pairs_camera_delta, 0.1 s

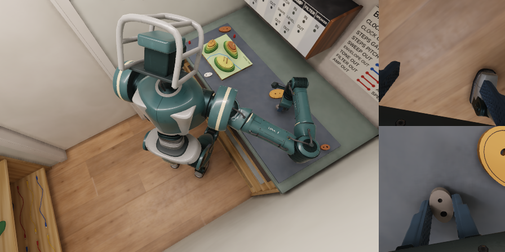R 490 -102 1004, 8 38 92, 44 -85 31, 28. L -298 -48 1601, 8 37 92, 93 31 -20, 110. Base. Camera 1773, -8 -38 -92

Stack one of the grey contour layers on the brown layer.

R: position x=-28 y=-56 z=-8 rotation rx=+0.5 ry=+1.9 rz=+4.5 grip=-13 | L: position x=+0 y=+0 z=+0 | base forward=+0 left=+0 turn_left=+0.0
